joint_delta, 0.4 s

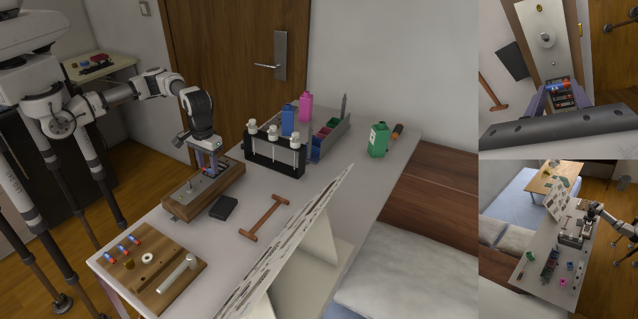R joints -64 93 82 105 85 97 64, 719 96 83, 0 0 -100, -96 28 0, 46. Torso joints 616. Base. Camera 1146 -582 679, -34 73 -59, 93 37 -7

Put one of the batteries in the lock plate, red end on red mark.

R498488516504515488499490 B500500500
